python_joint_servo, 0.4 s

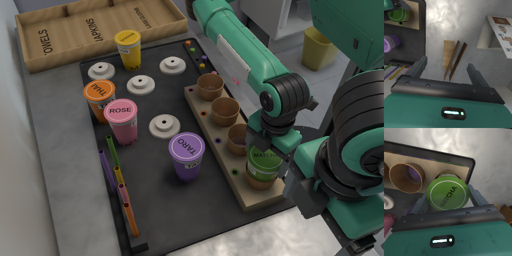R joints 81 -11 -93 84 -99 88 -105, 448 217 883, 1 0 -100, -34 94 0, 90. L joints 101 69 -83 99 97 -106 31, 548 453 1096, 0 -1 -100, 1 100 -1, 99. Torso joints 609. Camera 764 569 1516, -22 -61 -76, -94 35 -1
right.servo_j([1.416, -0.185, -1.617, 1.466, -1.731, 1.532, -1.827])
right.gripper.move(0.090)
left.servo_j([1.766, 1.203, -1.456, 1.724, 1.691, -1.850, 0.534])
left.gripper.move(0.099)
torso.move(0.609)

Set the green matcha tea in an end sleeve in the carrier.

right.servo_j([1.400, -0.187, -1.634, 1.458, -1.744, 1.516, -1.829])
right.gripper.move(0.085)
